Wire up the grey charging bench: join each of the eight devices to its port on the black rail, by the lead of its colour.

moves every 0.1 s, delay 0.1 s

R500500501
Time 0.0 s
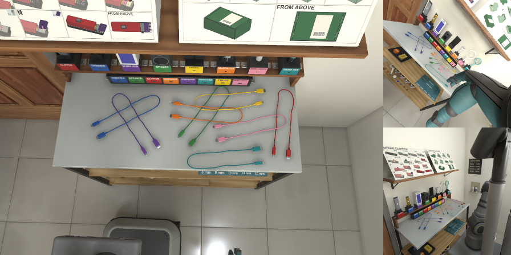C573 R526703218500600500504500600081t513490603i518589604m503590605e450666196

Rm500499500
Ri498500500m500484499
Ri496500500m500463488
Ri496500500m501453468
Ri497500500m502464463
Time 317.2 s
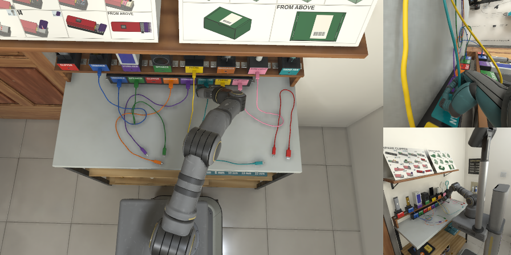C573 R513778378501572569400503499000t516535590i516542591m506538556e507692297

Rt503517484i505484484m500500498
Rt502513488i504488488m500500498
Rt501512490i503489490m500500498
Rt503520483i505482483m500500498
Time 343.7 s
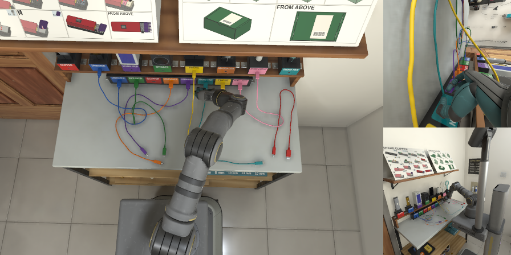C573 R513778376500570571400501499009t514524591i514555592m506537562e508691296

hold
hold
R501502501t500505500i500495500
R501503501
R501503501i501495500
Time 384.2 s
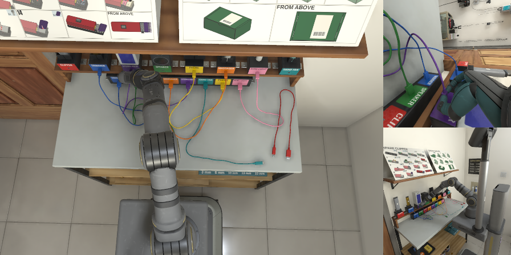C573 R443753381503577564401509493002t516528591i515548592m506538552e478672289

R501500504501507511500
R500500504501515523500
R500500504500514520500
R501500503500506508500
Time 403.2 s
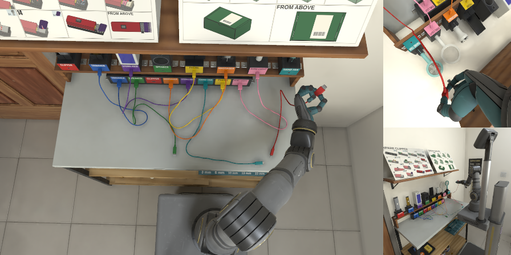C573 R592695339572494569431502573005t515526590i516551592m506538552e527646251

R493468493509473492500
R490467493510473493500
R489466494512473494500
R488464494512473495500
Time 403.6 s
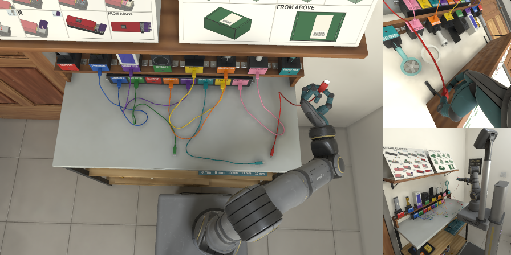C573 R588682336543478588410501544005t515527591i516551592m506538552e531648255

R488461494513474496500
R488458495513474498500
R490456497513475499500
R492453499510481500500
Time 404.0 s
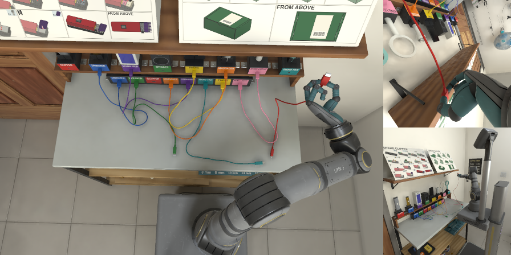C573 R582666334511463592401500512005t515527591i516551592m506538552e536651261

R494451499507489500500
R495454500
R497459500
R498463501
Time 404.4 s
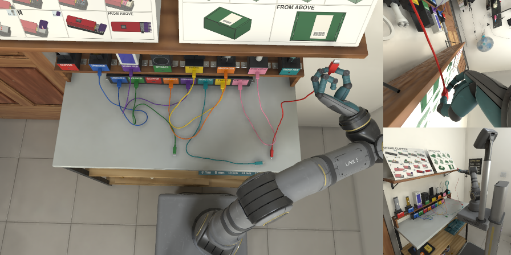C573 R580649334502458591400500502005t515527591i516551592m506538552e535650260

R499464501
R499464501t502519488i503482488
R498462502t501515492i502486492
R498460503t501510494i501490494m500501499
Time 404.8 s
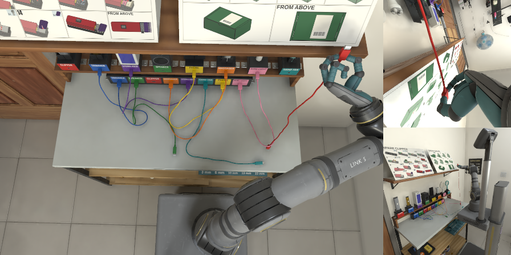C573 R579635334502457590400500502005t515527591i516551592m506538552e534649257

R498458504i501489494
R498458504t502512493i501487492m499500500
R498460504t502515492i503486491m500500501
R498465504t502517491i502484490
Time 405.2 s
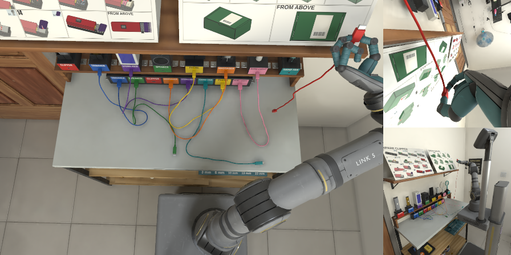C573 R579619335502457590400500502006t515526590i517551592m505538552e535649258

R499472503t502519490i502483489
R500483502t502521488i504481488
R500493501i504481487
hold
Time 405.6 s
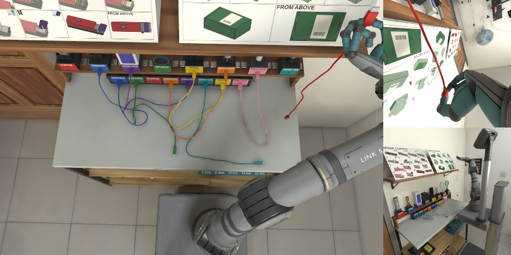C573 R578611336502457590400500502006t515526591i515551592m506538552e536650259

hold
hold
hold
hold
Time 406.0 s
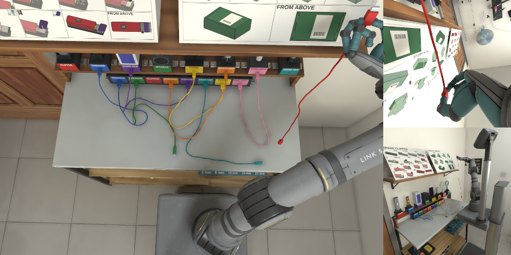C573 R578612336502457590400499502006t515526591i516551592m506538553e536650259

hold
R501500501
hold
hold
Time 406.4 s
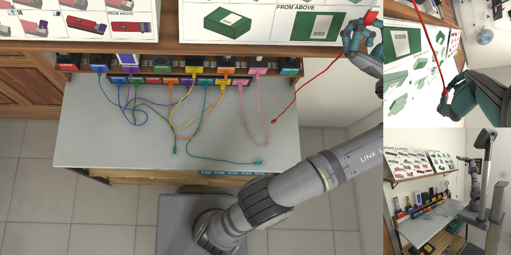C573 R578612336502457590400499502006t515526591i516551592m506538553e536650259

R500500501
hold
hold
hold
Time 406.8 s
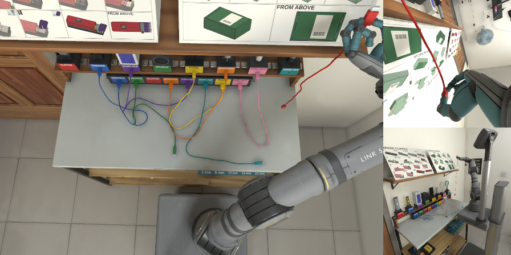C573 R578612336502457590400499502006t515526591i516551592m506538553e536650259

hold
hold
hold
hold
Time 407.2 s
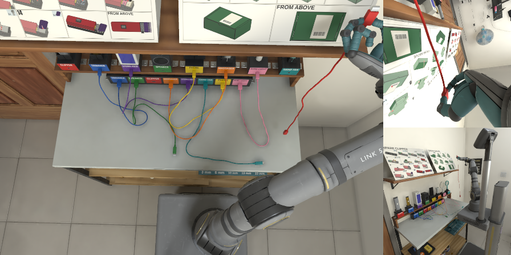C573 R578612336502457590400499502006t515526591i516551592m506538553e536650259

hold
hold
hold
hold
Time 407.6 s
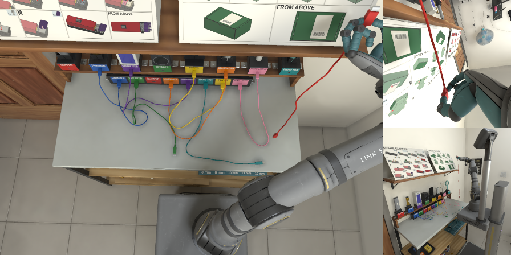C573 R578612336502457590400499502006t515526591i516551592m506538553e536650259

hold
hold
hold
hold
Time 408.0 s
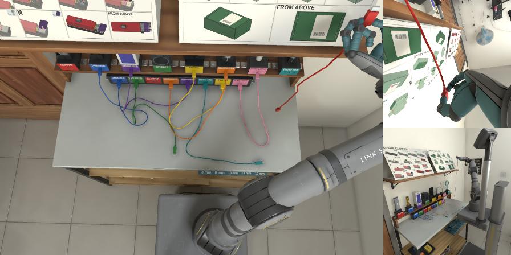C573 R578612336502457590400499502006t515526591i516551592m506538553e536650259

hold
hold
hold
hold
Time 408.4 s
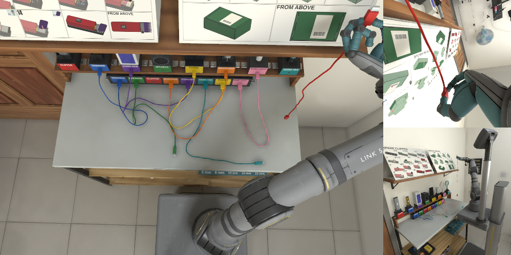C573 R578612336502457590400499502006t515526591i516551592m506538553e536650259

hold
hold
hold
hold
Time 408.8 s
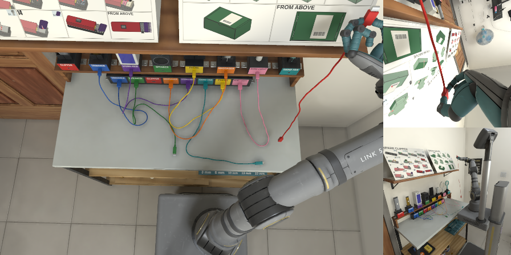C573 R578612336502457590400499502006t515526591i516551592m506538553e536650259

hold
B500505500
B500515500
B500526500
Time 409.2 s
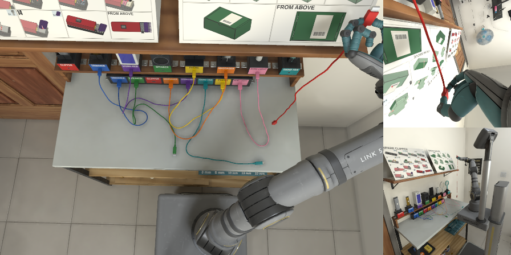C573 R577612336502457590400499502006t515526591i516551592m506538553e533650259

B500535501
B500544501
Rt502517490i503484490 B500551501
Rt501512493i502488493m500500499 B500558501
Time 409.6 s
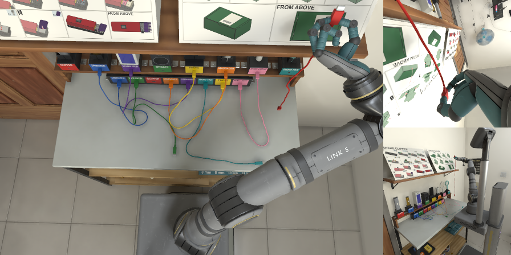C573 R558612337502457590400499502006t515526591i515551592m506538553e515650260

Rt500509495i501491495 B501563501
B501566501
B500568501
B500568501
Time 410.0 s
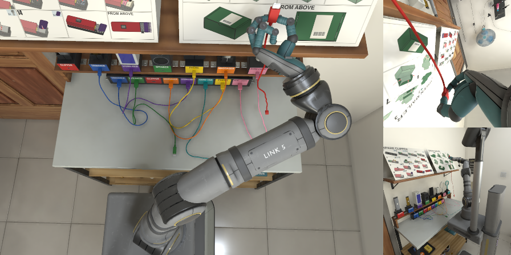C573 R529612338502457590400499502006t515526590i515551592m506538552e487650260

B500566501
B500563501
B500558501
B501552501
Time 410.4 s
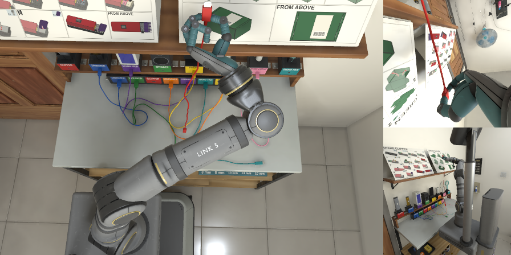C573 R500612339502457590400500501006t515526590i515551592m506538552e459650261

B501545501
B500536501
B500526501
B500516500
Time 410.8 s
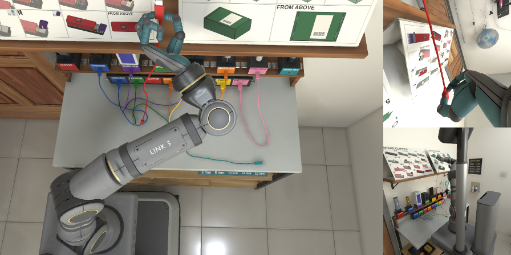C573 R483611339501457590400500501006t515526590i515551592m506538552e443650262

hold
hold
hold
hold
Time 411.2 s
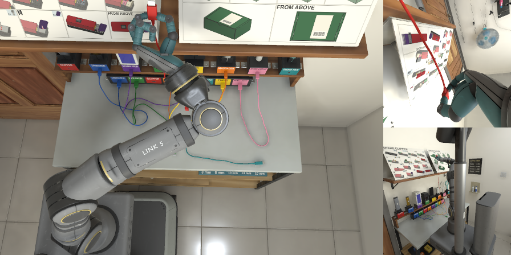C573 R483612339501457590400499501006t514526590i515551592m506538552e441650262

hold
hold
hold
hold
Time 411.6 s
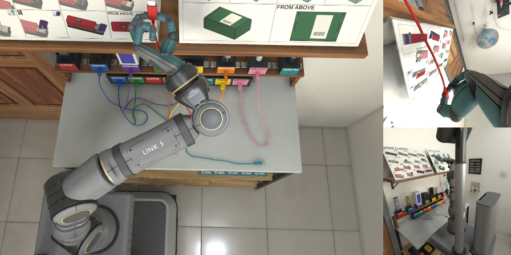C573 R483612339501457590400499501006t514526590i515551592m506538552e441650262

hold
hold
hold
hold
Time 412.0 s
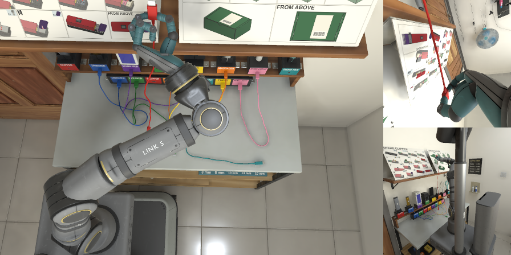C573 R483612339501457590400499501006t514526590i515551592m506538552e441650262

hold
hold
hold
hold
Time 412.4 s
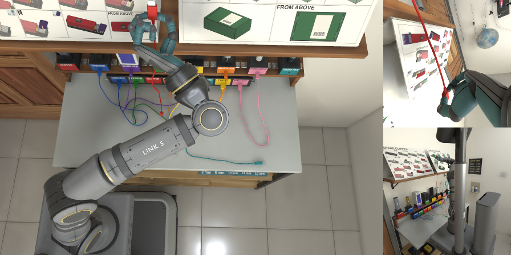C573 R483612339501457590400499501006t514526590i515551592m506538552e441650262

hold
hold
hold
hold
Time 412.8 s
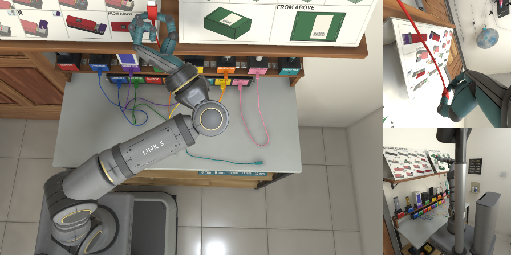C573 R483612339501457590400499501006t514526590i515551592m506538552e441650262

hold
hold
hold
hold
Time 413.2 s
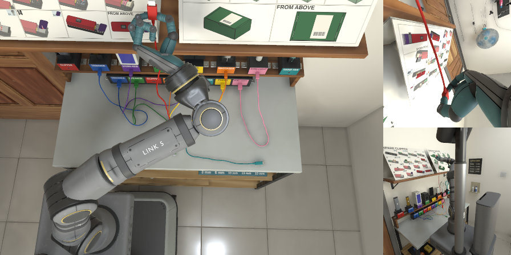C573 R483612339501457590400499501006t514526590i515551592m506538552e441650262

hold
hold
hold
hold
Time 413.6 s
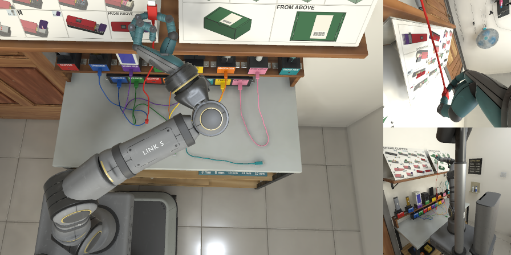C573 R483612339501457590400499501006t514526590i515551592m506538552e441650262

hold
hold
hold
hold
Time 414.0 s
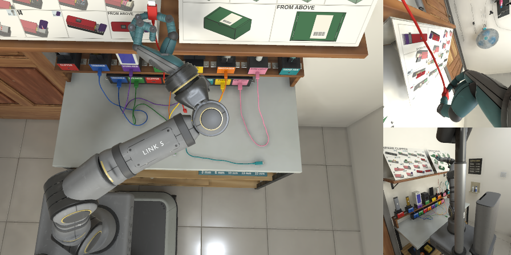C573 R483612339501457590400499501006t514526590i515551592m506538552e441650262

hold
hold
hold
hold
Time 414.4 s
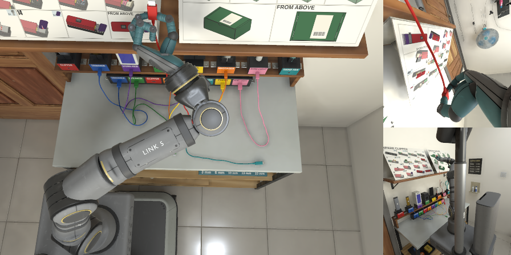C573 R483612339501457590400499501006t514526590i515551592m506538552e441650262

hold
hold
hold
hold
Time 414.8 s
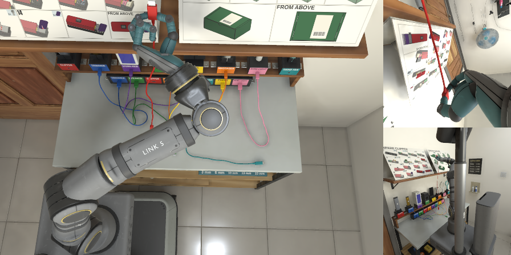C573 R483612339501457590400499501006t514526590i515551592m506538552e441650262

hold
hold
hold
Ri502490494m500500501
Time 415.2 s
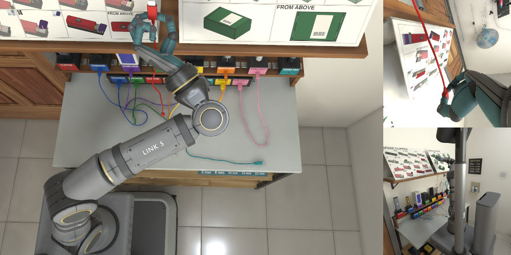C573 R483612339501457590400499501006t514526590i515551592m506538552e441650262

hold
hold
hold
hold
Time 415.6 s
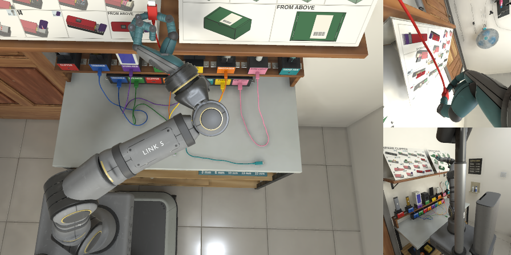C573 R483612339501457590400499501006t514526590i515551592m506538552e441650262

hold
hold
hold
hold
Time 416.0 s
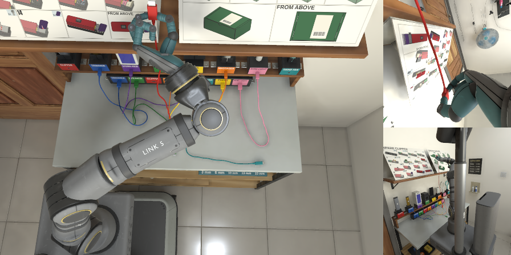C573 R483612339501457590400499501006t514526590i515551592m506538552e441650262

hold
R491500499496498500500
R480501498493496499500
R468501497489494498500
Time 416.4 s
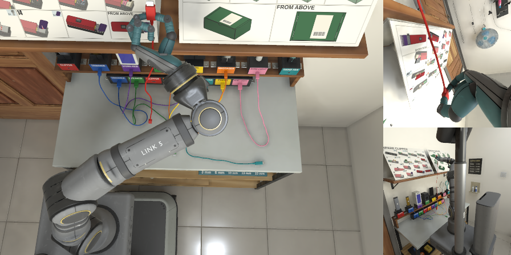C573 R480612339499461592400500499006t514526590i515551592m506538552e440649260

R460501496486493498500
R454501495483493497500t500512495i502489493
R452502495482493496500t501514494i503487492
R451503495482493496500t501516492i503485490
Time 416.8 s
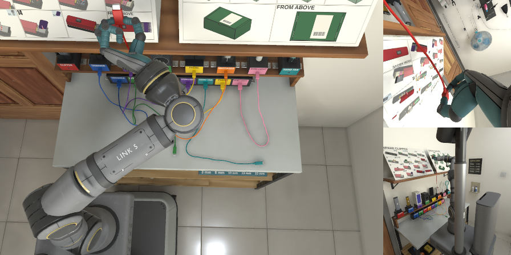C573 R463613337490480597401502490006t514526590i515551592m506538553e433646253

R452503496483493496500t502518490i504483489
R451504496484494496500t502520489i504482487
R452505496485495496500t503520488i504481486
R451507495488496496500
